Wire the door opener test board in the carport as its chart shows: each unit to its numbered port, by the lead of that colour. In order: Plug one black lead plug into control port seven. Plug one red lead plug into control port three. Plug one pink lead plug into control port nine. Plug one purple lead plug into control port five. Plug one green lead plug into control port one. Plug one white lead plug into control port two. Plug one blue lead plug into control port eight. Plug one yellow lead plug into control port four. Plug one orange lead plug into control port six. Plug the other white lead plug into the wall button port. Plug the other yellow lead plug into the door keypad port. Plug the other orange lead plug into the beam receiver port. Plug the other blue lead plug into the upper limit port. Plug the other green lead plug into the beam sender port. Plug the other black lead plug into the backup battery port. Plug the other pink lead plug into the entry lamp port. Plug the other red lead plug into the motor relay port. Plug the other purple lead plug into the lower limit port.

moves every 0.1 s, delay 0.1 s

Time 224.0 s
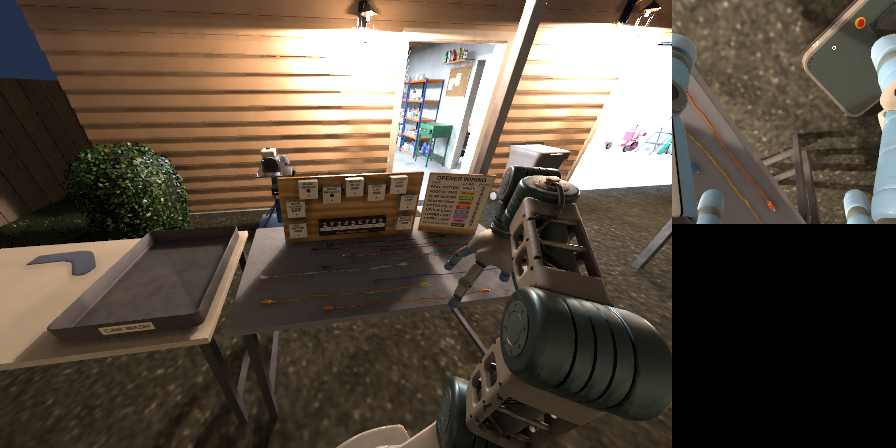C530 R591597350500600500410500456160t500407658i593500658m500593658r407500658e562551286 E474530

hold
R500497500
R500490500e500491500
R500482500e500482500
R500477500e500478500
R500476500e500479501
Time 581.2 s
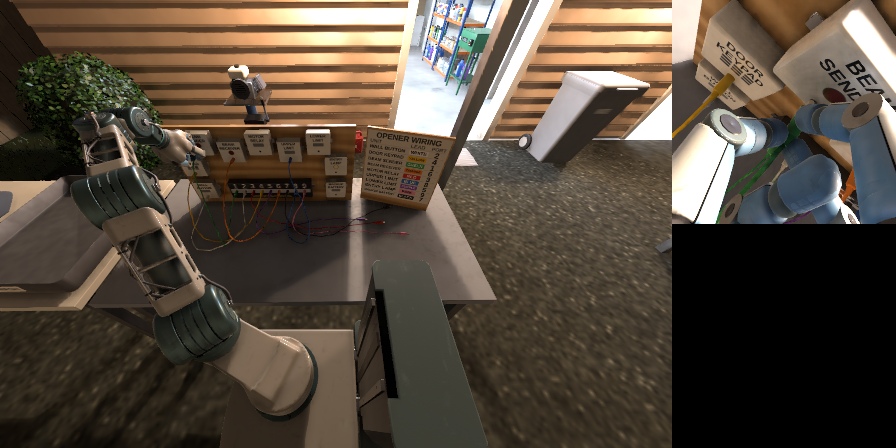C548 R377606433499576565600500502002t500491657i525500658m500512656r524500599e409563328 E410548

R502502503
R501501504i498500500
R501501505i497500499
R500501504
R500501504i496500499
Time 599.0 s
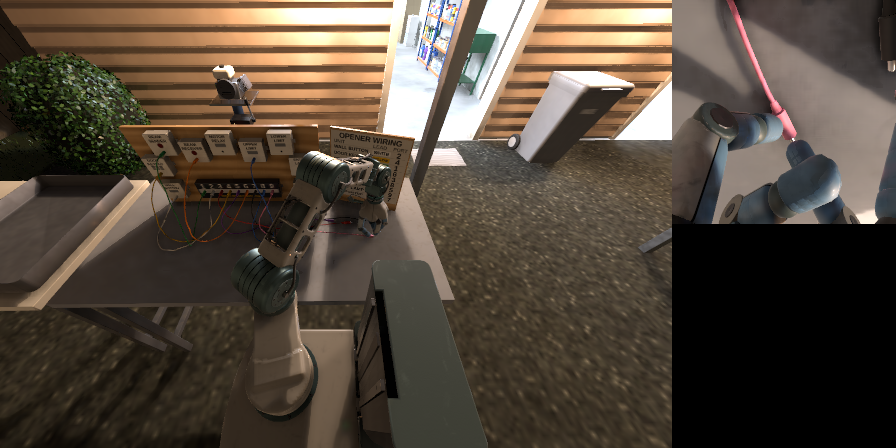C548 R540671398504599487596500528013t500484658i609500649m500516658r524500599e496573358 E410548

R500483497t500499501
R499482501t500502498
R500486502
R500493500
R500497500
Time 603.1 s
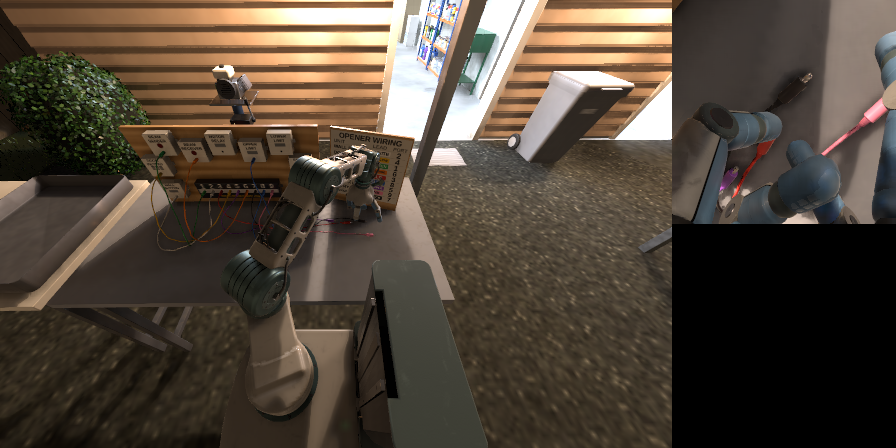C548 R526664418495600501477500403013t500484658i593500658m500516658r524500599e491577360 E410548

Ri484500505
Ri484500504
Ri488500503
Ri491500501
Ri493500501
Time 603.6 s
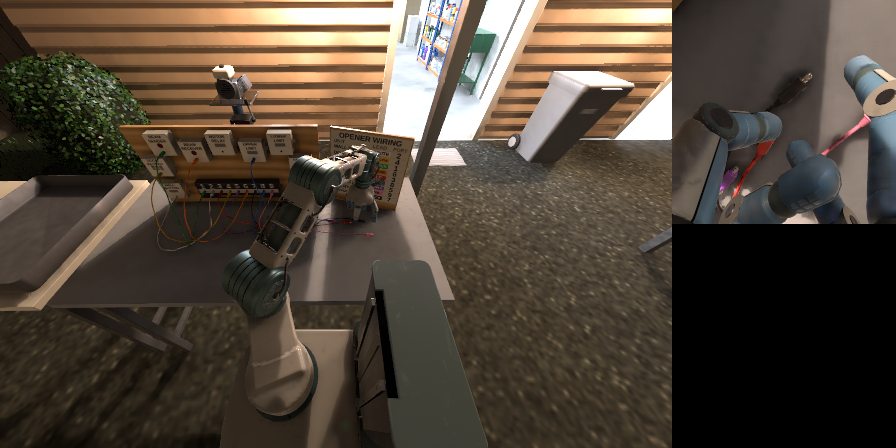C548 R526664418495600501477500403013t500484658i572500664m500516658r524500599e491577360 E410548

Ri495500500
Ri506500498
Ri498500499
Ri496500500
Ri493500500
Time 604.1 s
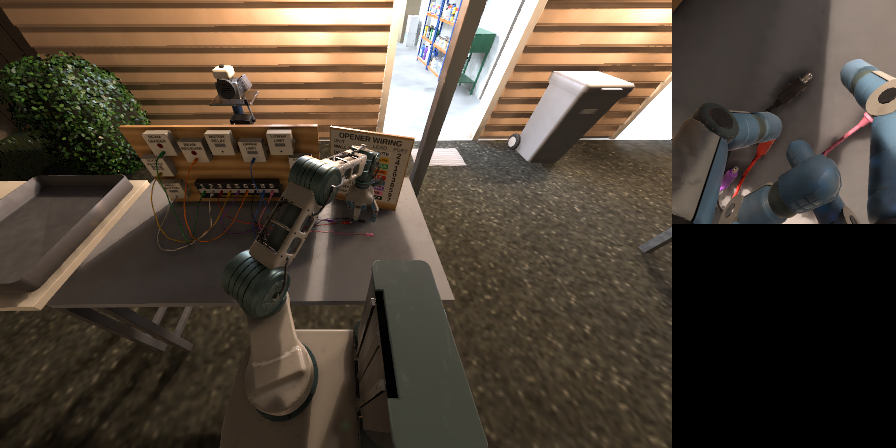C548 R526664418495600501477500403013t500484658i568500664m500516658r524500599e491577360 E410548

Ri494500500
hold
Ri496500499
Ri496500499
Ri496500499
Ri495500499
Ri495500499
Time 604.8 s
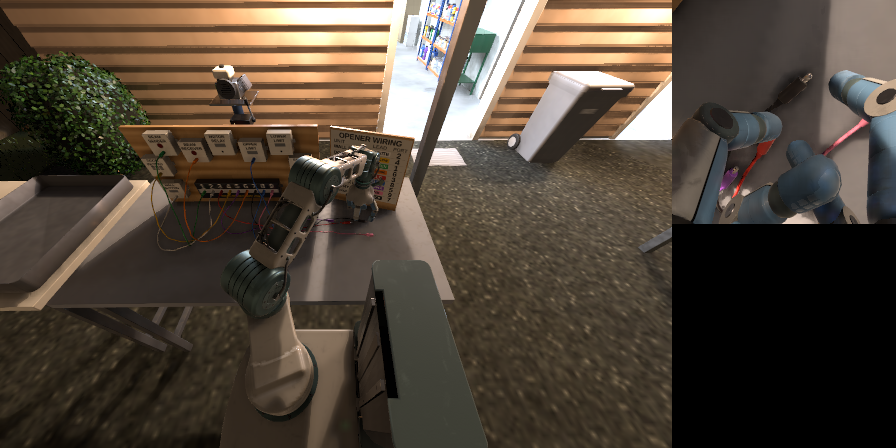C548 R526664418495600501477500403013t500484658i558500663m500516658r524500599e491577360 E410548

Ri495500499
Ri495500499
Ri495500499
Ri496500499
Ri496500498
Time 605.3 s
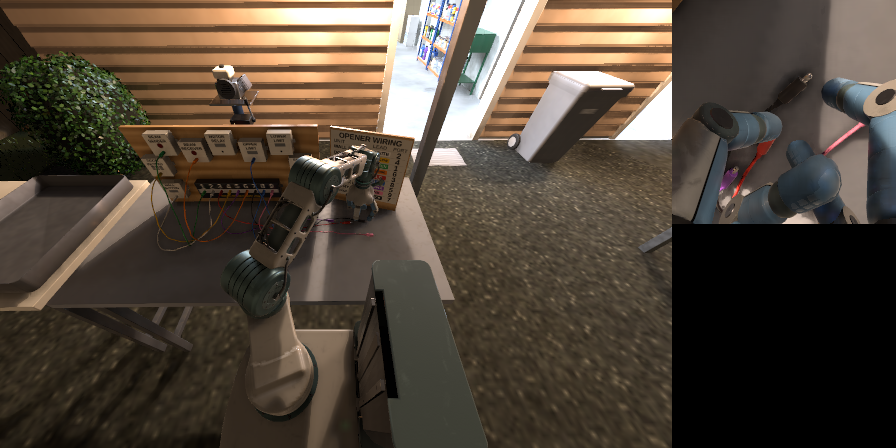C548 R526664418495600501477500403013t500484658i551500661m500516658r524500599e491577360 E410548

Ri497500498
Ri496500498
Ri496500498
hold
Ri498500499
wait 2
R500505503500501500500
R501510506
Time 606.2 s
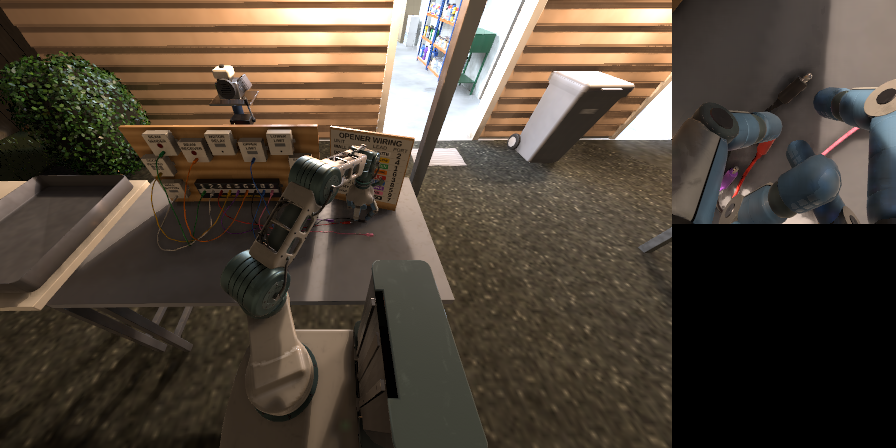C548 R526664418495600501477500403013t500484658i543500658m500516658r524500599e491577360 E410548

R501514507500502500500
R501515507
R501511505
R501508501
R501505499
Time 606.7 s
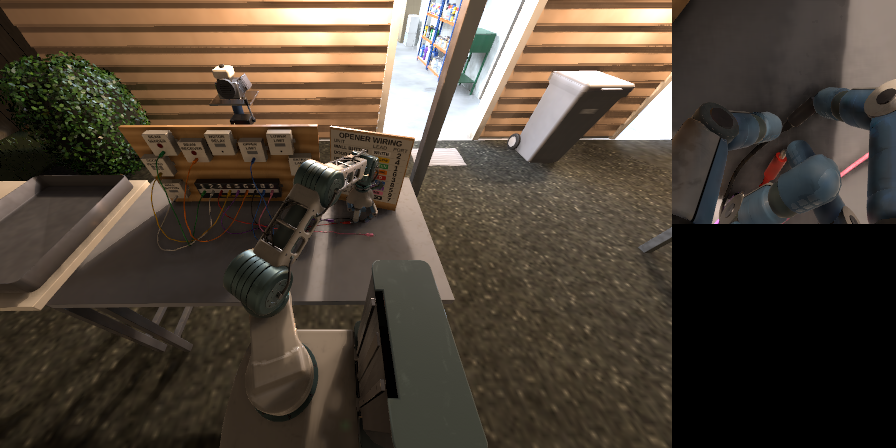C548 R526671421495600501475500403013t500484658i543500658m500516658r524500599e493582363 E410548

R500504499
R500503500i499500500
hold
R500500500
Ri498500500
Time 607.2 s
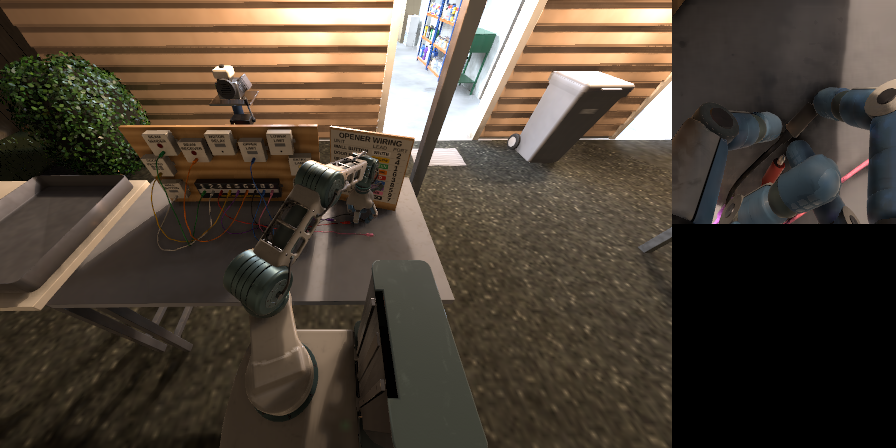C548 R527672421495600501475500403013t500484658i543500658m500516658r524500599e493582363 E410548

hold
hold
hold
Ri501500500
hold
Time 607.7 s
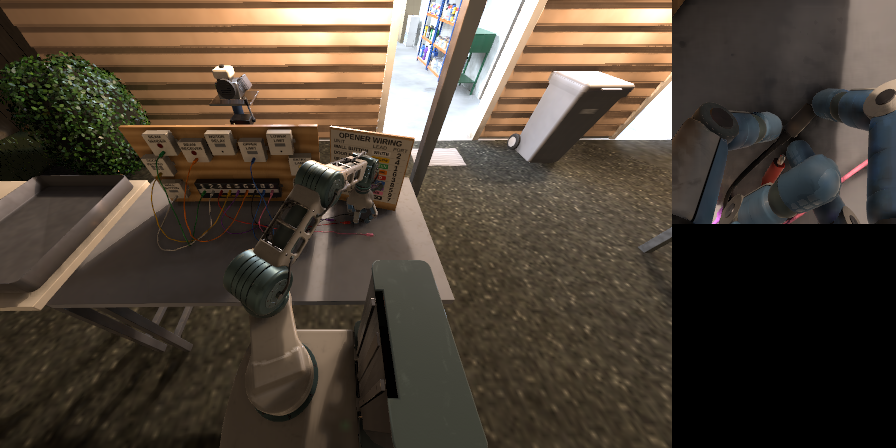C548 R527672421495600501475500403013t500484658i542500658m500516658r524500599e493582363 E410548

R500501500500500499500i502500500
R500501500500500498500i502500500
R499501500499500498500
R499500500499500498500
Ri499500500
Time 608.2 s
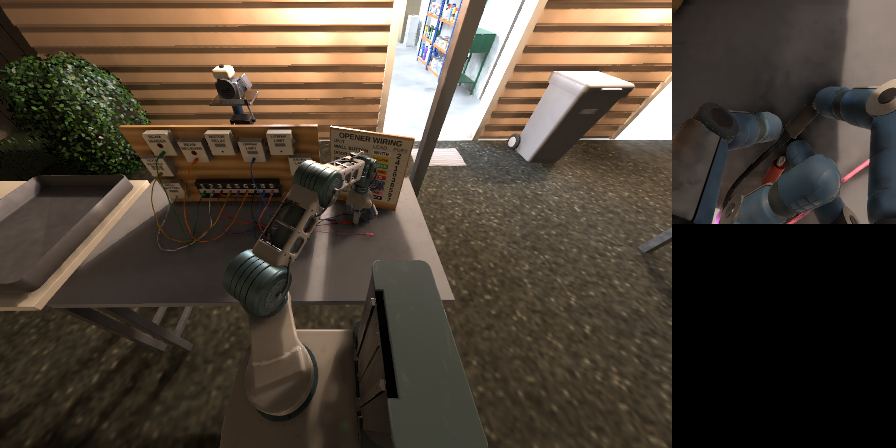C548 R527673421498600500475500403013t500484658i544500657m500516658r524500599e492582363 E410548

hold
Ri498500500
Ri497500500
Rt500504500i498500500m500497500
Rt500505499m500494497
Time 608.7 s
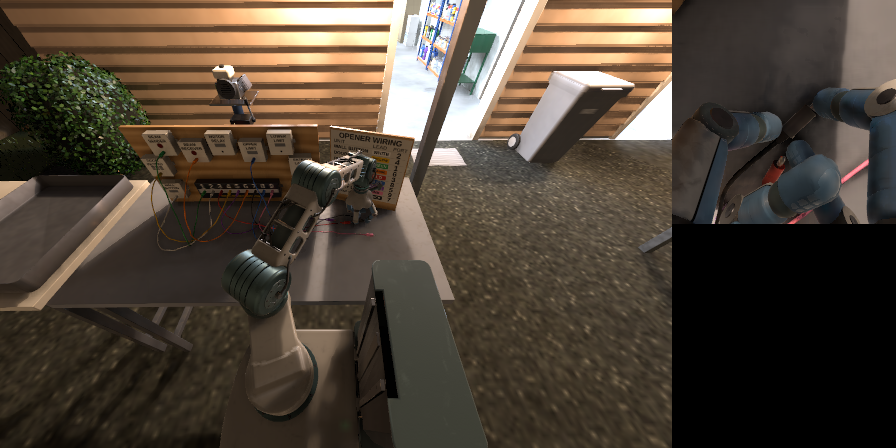C548 R527673421499600500475500403013t500484658i543500658m500516658r524500599e492582363 E410548

Rt500506499m500494497
Rt500506498i501500500m500494497
Rt500507497m500494497
hold
Rt500505498i501500500
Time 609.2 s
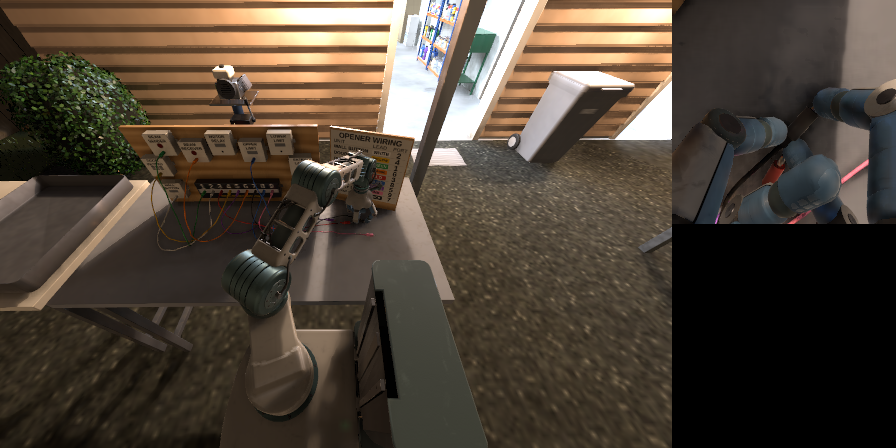C548 R527673421499600500475500403003t500490657i543500658m500512656r524500599e491582363 E410548

hold
hold
hold
R500497500i499500500
R500493500
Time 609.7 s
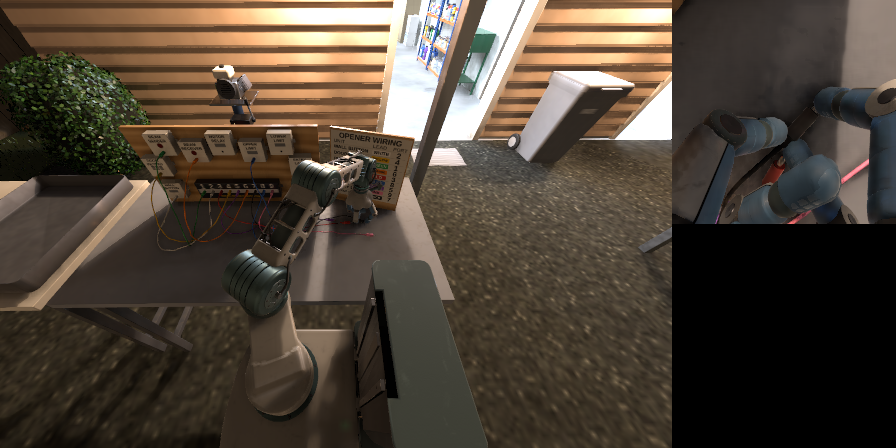C548 R527673421499600500475500403003t500490657i544500658m500512656r524500599e492582363 E410548

R500487500
R500484500
R500486500
R500490500
hold
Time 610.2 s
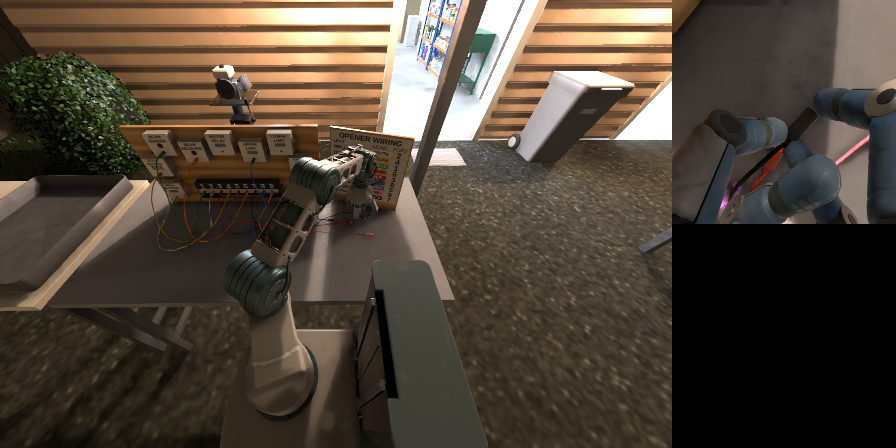C548 R526666421499600500475500403003t500490657i543500658m500512656r524500599e491580362 E410548

hold
hold
Ri491500500
hold
Ri491500500
Ri490500499
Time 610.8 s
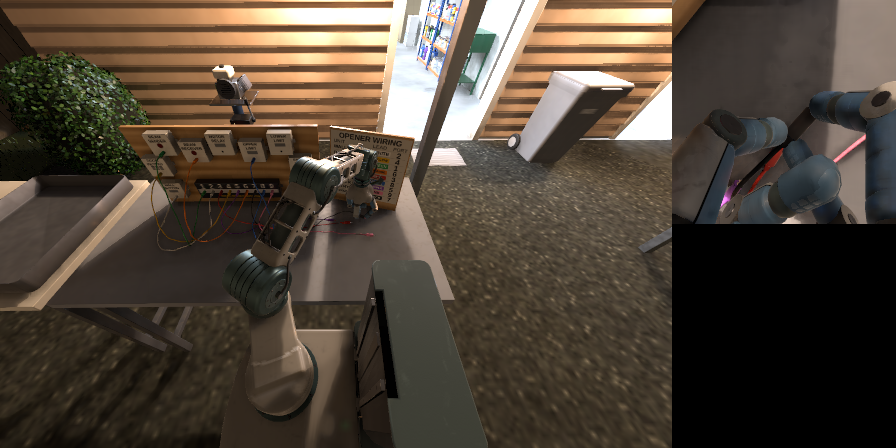C548 R527665421499600500475500403003t500490657i539500658m500512656r524500599e491579362 E410548

Ri489500499
Ri488500498
hold
hold
hold
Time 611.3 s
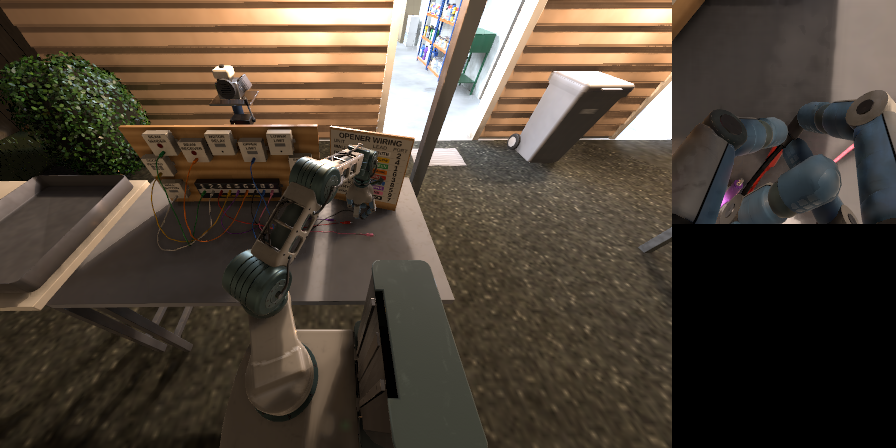C548 R527665421499600500475500403003t500490657i527500657m500512656r524500599e491579362 E410548

Ri498500501
Ri497500501
Ri496500501
hold
hold
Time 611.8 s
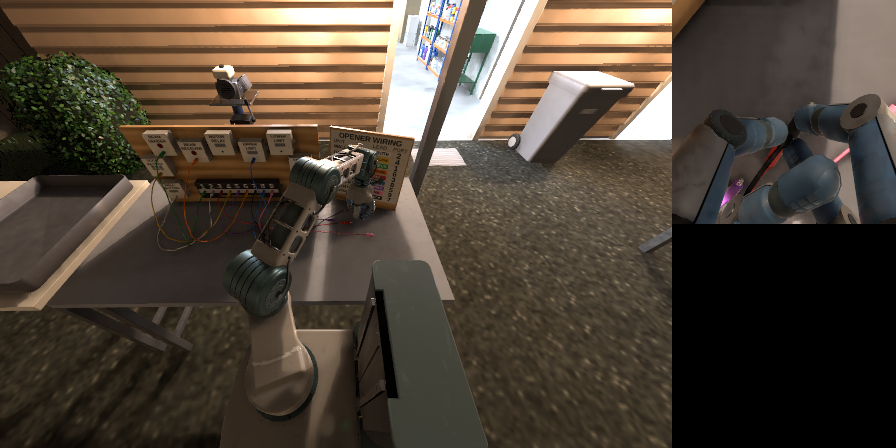C548 R527665421499600500475500403003t500490657i524500658m500512656r524500599e491579362 E410548

Ri497500499
hold
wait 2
R499494497500499500500
R499488495500497500500
R497478491500494499500
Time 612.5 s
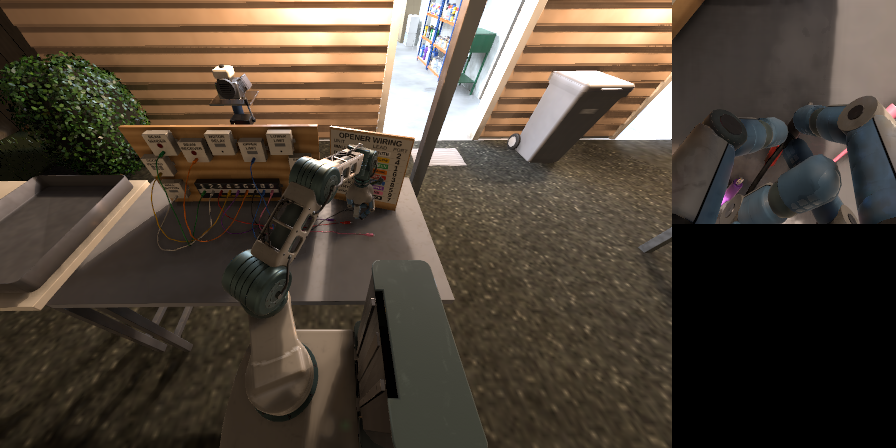C548 R526665420499600500476500403003t500490657i523500659m500512656r524500599e491578362 E410548

R494470488500491498500
R487468485499486496500
R479472484499480494500
R473480485500477491500
R470485486500476490500
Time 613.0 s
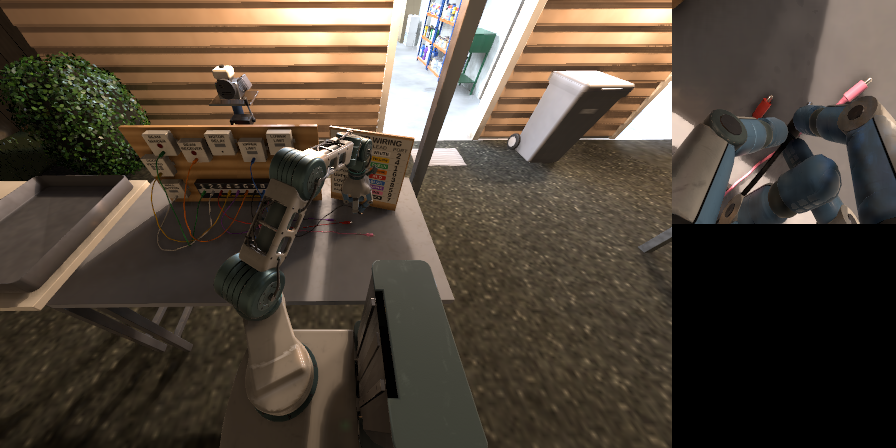C548 R521650414504600501498501400003t500490657i523500659m500512656r524500599e481568354 E410548

R470488487501475489500
R470489488502475489500
R470489487503475490500
R470490489504476491500
R471493494505476491500
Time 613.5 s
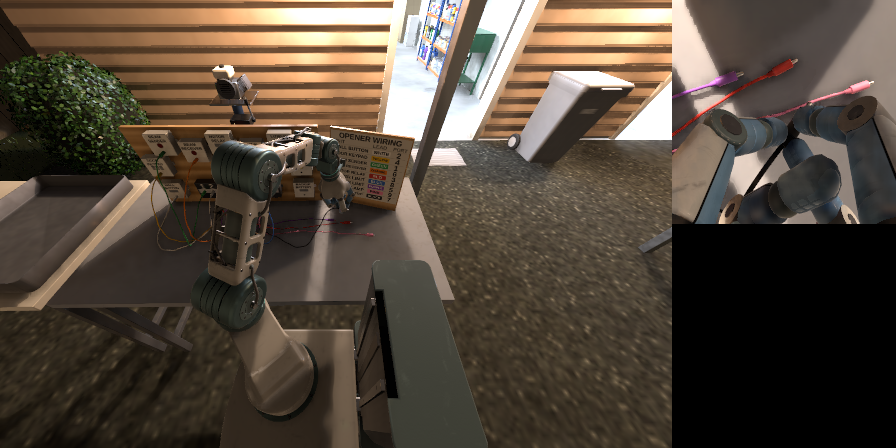C548 R506644407521597511543501410003t500490657i523500658m500512656r524500599e461557340 E410548

R471496499506476491500
R471499504507476492500
R472500507508476493500
R473501509509475494500
R473502509509475494500
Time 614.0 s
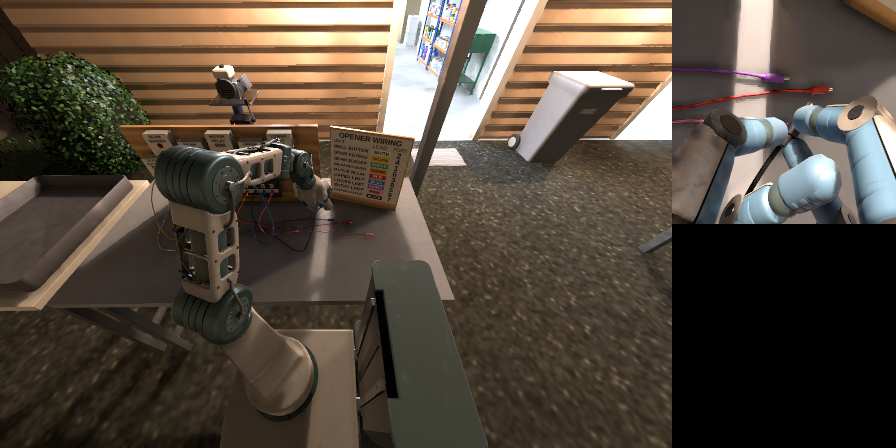C548 R490642408526590534579500438003t500490657i523500658m500512656r524500599e449551326 E410548

R473502509510476495500
R473501509510476497500
R474502509511476498500
R475503510511476498500
R478507513510479499500
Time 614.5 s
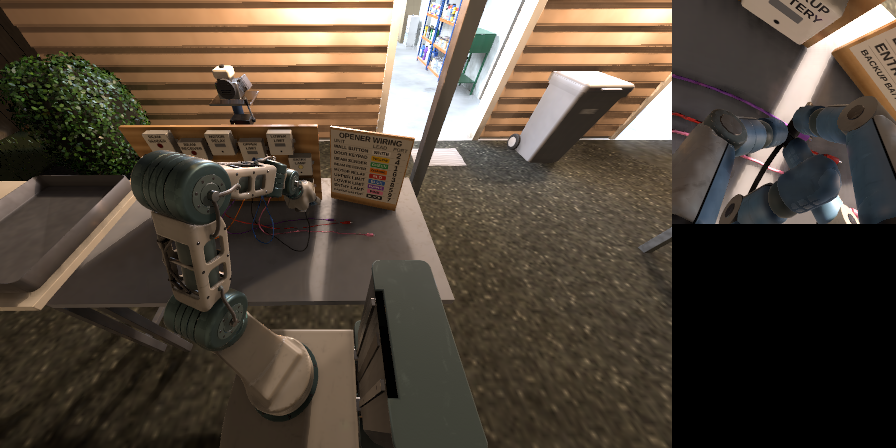C548 R475642414512580559598500480003t500490657i523500658m500512656r524500599e447550319 E410548

R483512517508483501500
R489516519505489501500
R494518519502495501500
R497518517
R499517516e504513517
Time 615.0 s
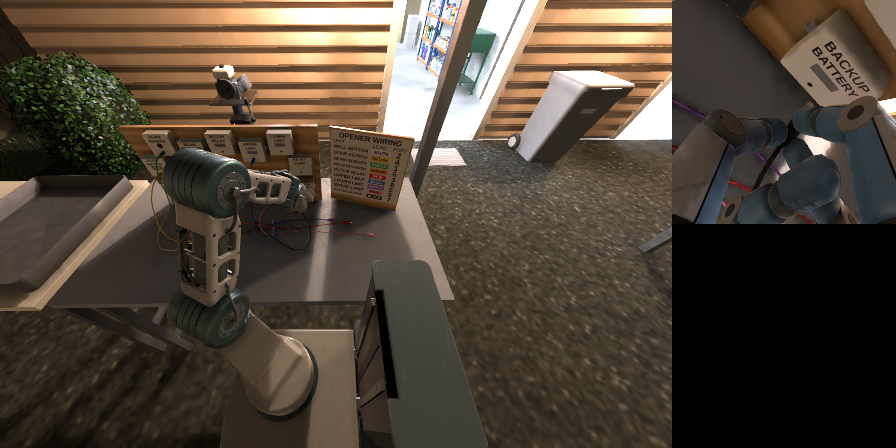C548 R466649423496572569600500506003t500490657i523500658m500512656r524500599e453554328 E410548

R500514513
R499510509
R500506505
hold
R500500500
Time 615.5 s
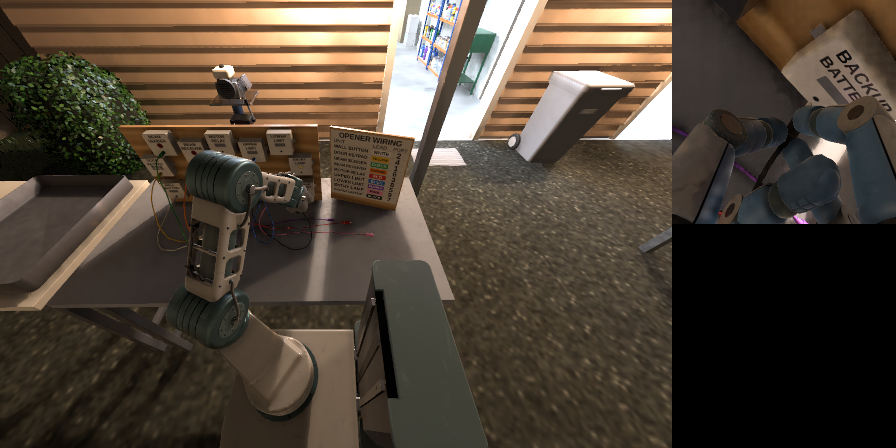C548 R466655429495572569600500506003t500490657i523500658m500512656r524500599e454559334 E410548

hold
hold
R501502503
R502504507499501500500
R503506510498502500500
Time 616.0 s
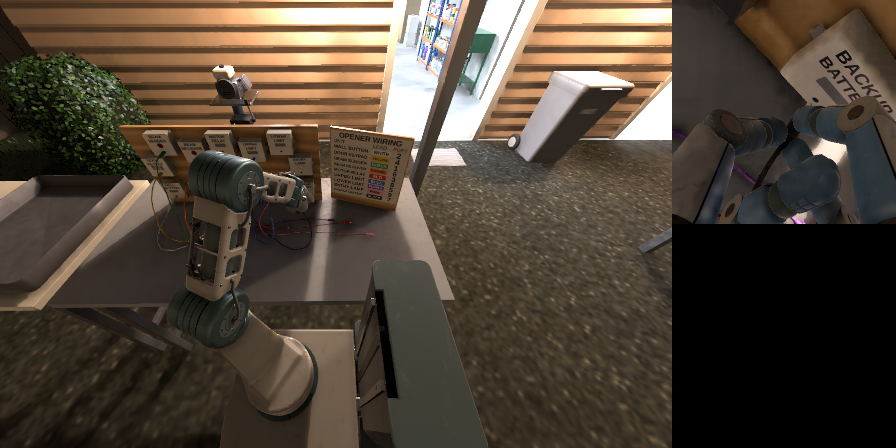C548 R466656430496572569600500506003t500490657i523500658m500512656r524500599e455559335 E410548

R503506509
R503506506499501499500
R503504504
R502504503500500500500
R502504503
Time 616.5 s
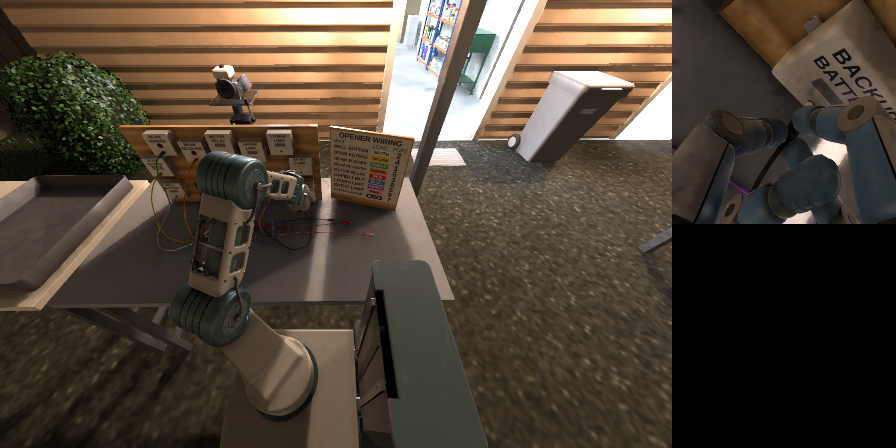C548 R468659434498574567600500504003t500490657i523500658m500512656r524500599e455561339 E410548

R501503503
R500502503
R500501504
R500500504
Ri502500499
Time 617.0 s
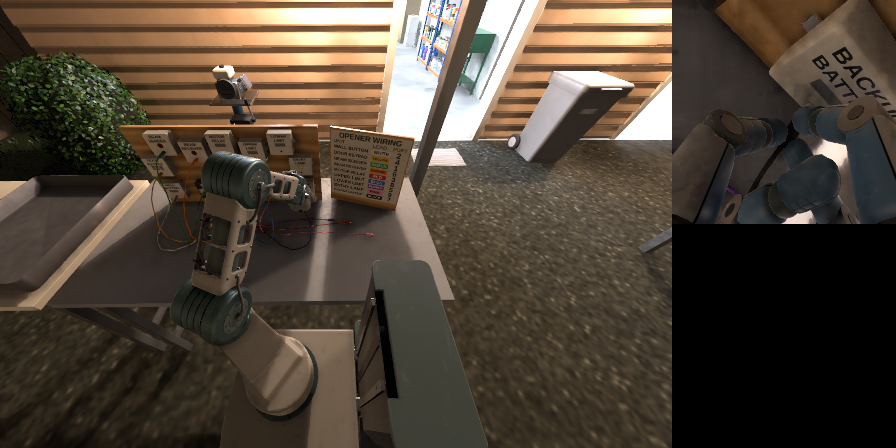C548 R468660435497574567600500504003t500491657i523500658m500512656r524500599e456563341 E410548

Ri504500499
Ri506500499
hold
Ri500500501
R500499503i497500500
R500499504
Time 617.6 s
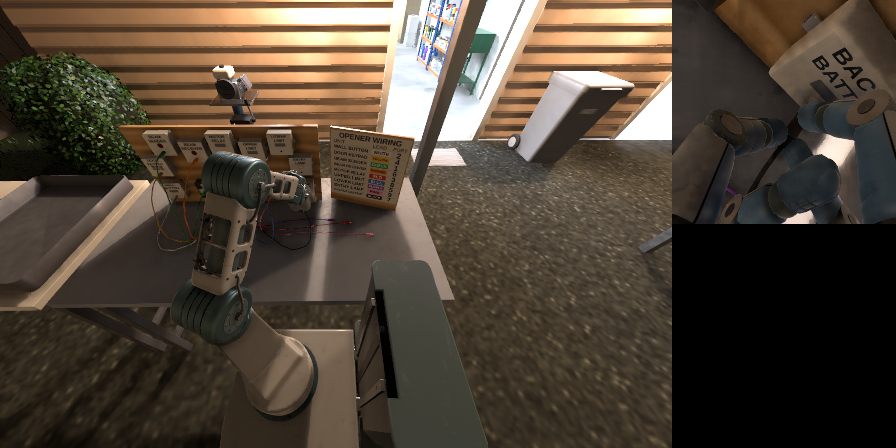C548 R468660435497574567600500504003t500491657i528500657m500512656r524500599e456563342 E410548

R500498505500499500500
R500498506
R500498507500500500500
R500498507500500500500
R500498508
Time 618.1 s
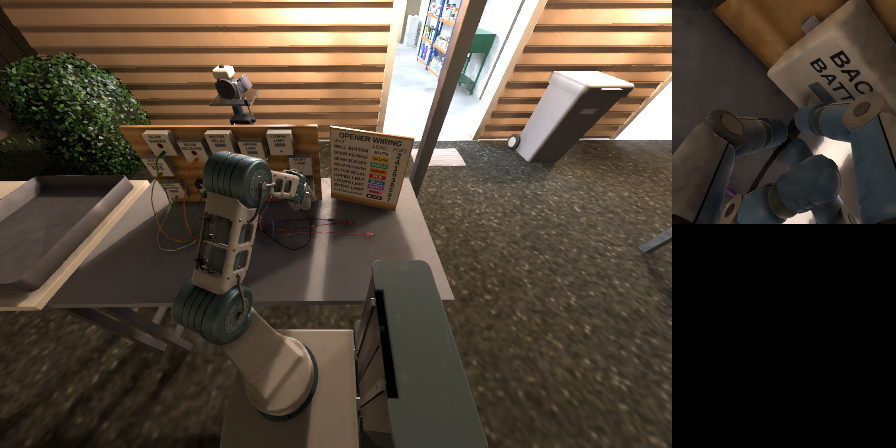C548 R468660436497575566600500504002t500491657i525500657m500512656r524500599e456563342 E410548

R500498508
R500498509
hold
R500498507500499500500
R500498505
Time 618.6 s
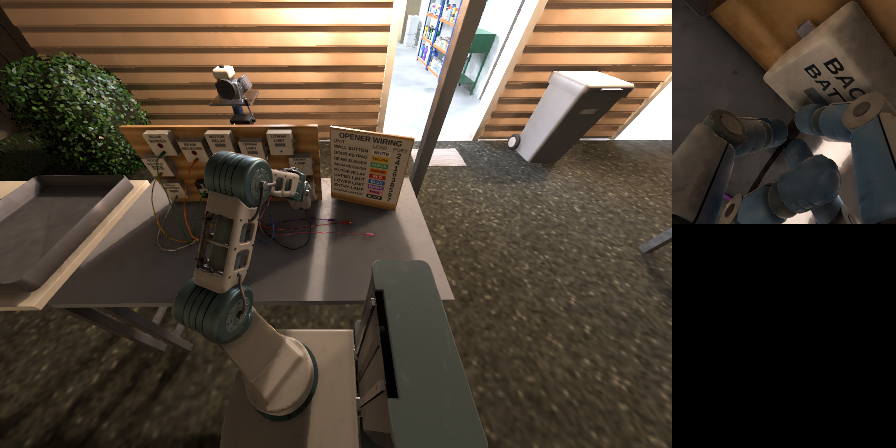C548 R468660437497575566600500505002t500491657i525500657m500512656r524500599e457563343 E410548

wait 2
R500499504
R500499502
R500499500
R500499499
R500499499
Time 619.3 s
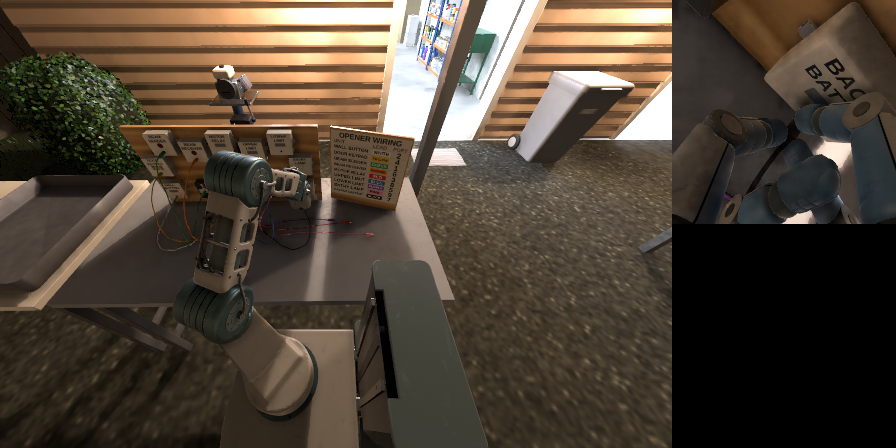C548 R468660437496575566600500505003t500490657i525500657m500512656r524500599e457563343 E410548

hold
hold
Rt500491499m500506500
hold
R500500499t500491499m500506500
Rt500492501m500507500
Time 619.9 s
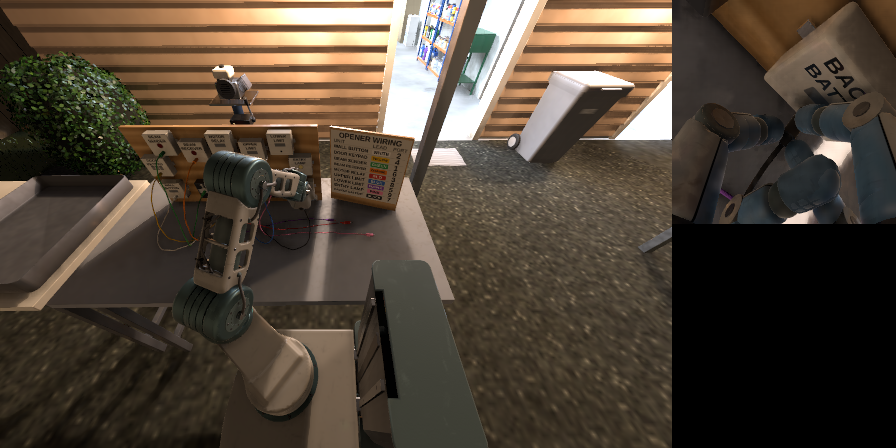C548 R468660437496575566600500505012t500484656i525500657m500516656r524500599e457563342 E410548

Rt500497502m500504501
R500500500t500500501m500501501
hold
hold
hold
R500495496
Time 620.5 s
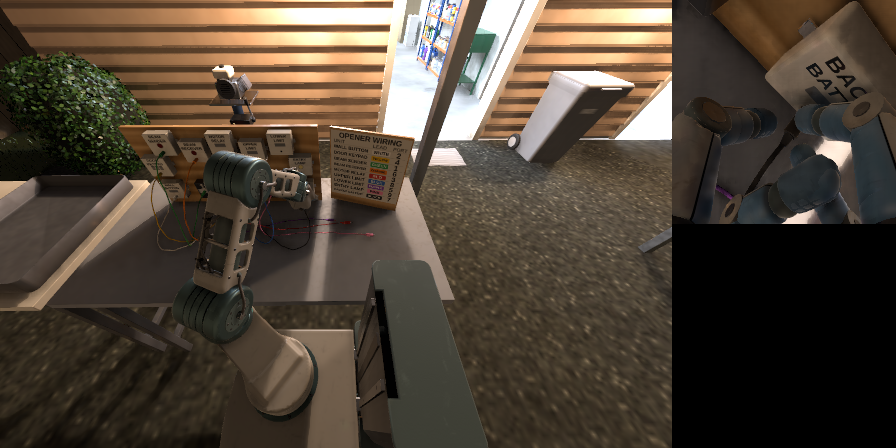C548 R468660437496575566600500506022t500479657i525500657m500520657r524500599e457563342 E410548

R500488490
R501478480
R502468472
R502461465
R502457461499501500500
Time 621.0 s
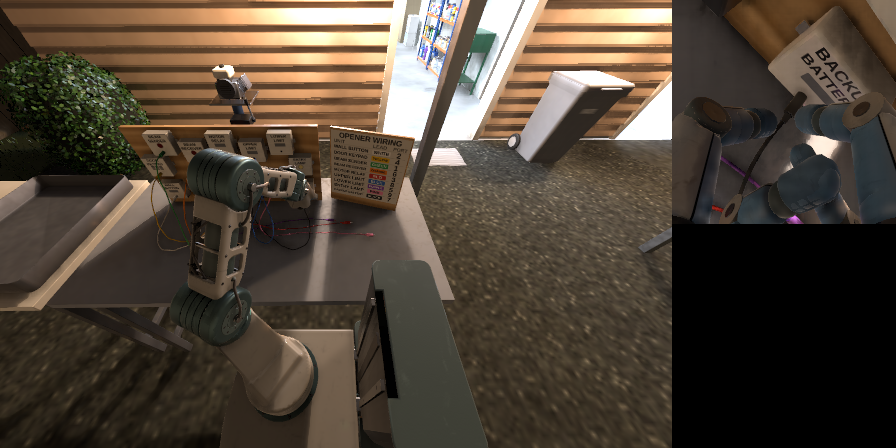C548 R469651429496575566600500505022t500479657i525500657m500520657r524500599e455557333 E410548

R507460457498504500500
R512468454496508500500
R521484452492516501500
R527498452489522501500
R531505453487525502500
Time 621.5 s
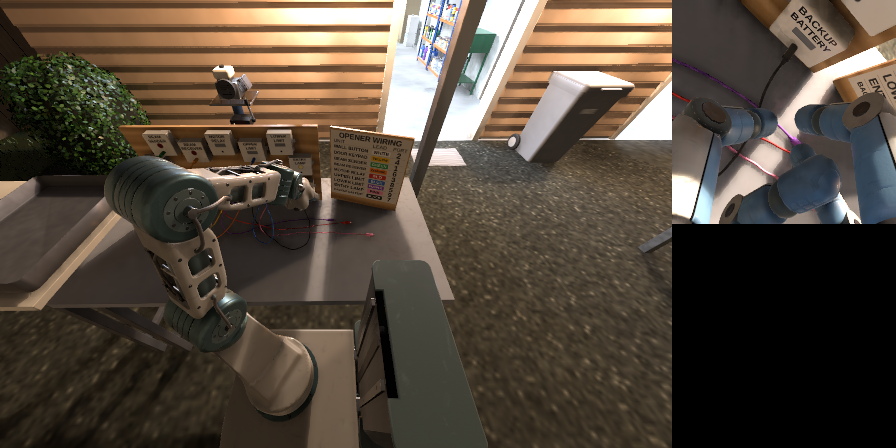C548 R474633405504578562600500492022t500479657i525500657m500520657r524500599e445547309 E410548

R533507456487526503500
R534508470488526504500
R534508486488527505500
R534508500489527506500
R534508509490526507500
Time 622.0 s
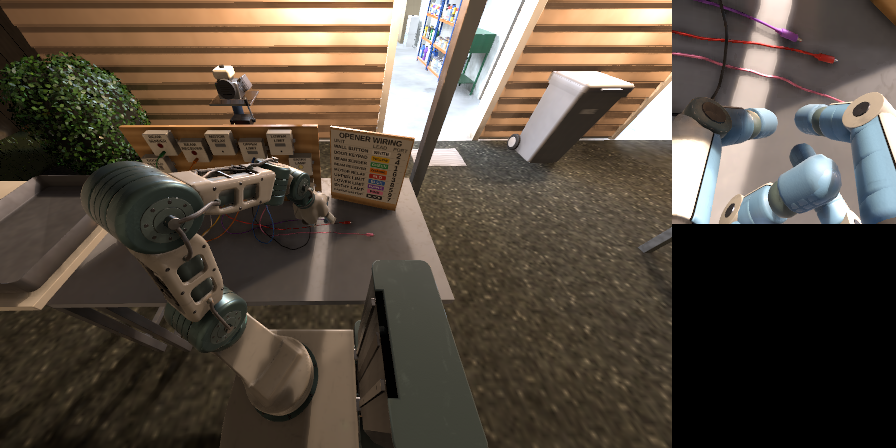C548 R492637386522590537585501448022t500480657i525500657m500520657r524500599e444546307 E410548

R535508512491526508500
R535508512492526509500
R535508511493526510500
R535508511494525510500
R535508511495525510500
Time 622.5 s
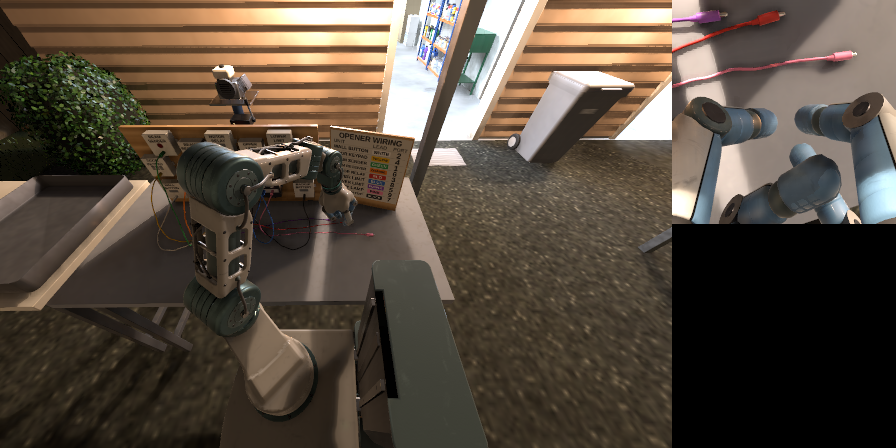C548 R511641391518598511550500413022t500480657i525500657m500520657r524500599e460552329 E410548

R535508511496525511500
R535510511498525511500
R534513509499524511500
R525521506500519509500
R515529504501512506500
